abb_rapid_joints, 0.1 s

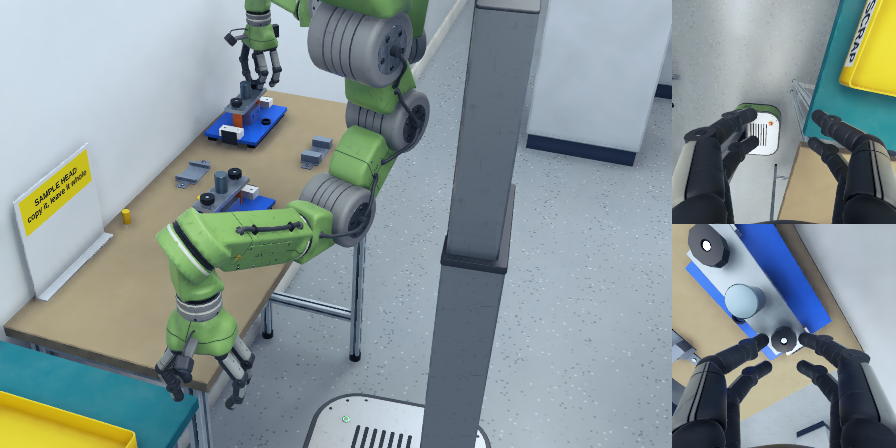R joints 39 8 78 6 37 -112 39, 468 -511 981, 0 0 -100, 75 -66 0, 32, tips 18 -24 146, 18 24 147, -18 23 146, -18 -23 147. L joints 65 -29 65 79 115 154 -127, 223 504 986, 0 0 -100, 100 6 0, 60, tips 18 38 147, 18 -38 147, -18 -38 147, -18 38 147. Torso joints 818. Base. Camera -123 1251 1836, 18 -80 -57, -97 -23 2
T_ROB_R: MoveAbsJ [39.1,7.7,78.0,5.8,36.7,-111.8,38.6], vmax, fine, tool0;
T_ROB_R: g_MoveTo 32.3;
T_ROB_R: Set_thumb [18.3,-24.0,146.3];
T_ROB_R: Set_index [18.4,24.3,146.8];
T_ROB_R: Set_middle [-18.4,22.8,146.1];
T_ROB_R: Set_ring [-18.4,-22.6,146.5];
T_ROB_L: MoveAbsJ [65.2,-28.9,64.6,79.4,115.2,153.6,-126.5], vmax, fine, tool0;
T_ROB_L: g_MoveTo 60.0;
T_ROB_L: Set_thumb [18.4,38.1,146.8];
T_ROB_L: Set_index [18.4,-37.9,146.9];
T_ROB_L: Set_middle [-18.4,-37.9,146.9];
T_ROB_L: Set_ring [-18.4,37.9,146.8];
Set_torso [818.3];
Set_base [0.0,0.0,0.0];

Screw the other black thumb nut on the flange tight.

T_ROB_R: MoveAbsJ [38.7,9.6,73.2,10.1,37.2,-113.4,10.1], vmax, fine, tool0;
T_ROB_R: g_MoveTo 32.1;
T_ROB_R: Set_thumb [18.3,-24.5,146.4];
T_ROB_R: Set_index [18.4,24.1,146.8];
T_ROB_R: Set_middle [-18.4,22.7,145.8];
T_ROB_R: Set_ring [-18.4,-22.9,146.7];
T_ROB_L: MoveAbsJ [65.2,-28.9,64.5,79.3,115.2,153.5,-126.5], vmax, fine, tool0;
T_ROB_L: g_MoveTo 60.3;
T_ROB_L: Set_index [18.4,-38.2,146.9];
T_ROB_L: Set_middle [-18.4,-38.2,146.9];
T_ROB_L: Set_ring [-18.4,38.3,146.9];
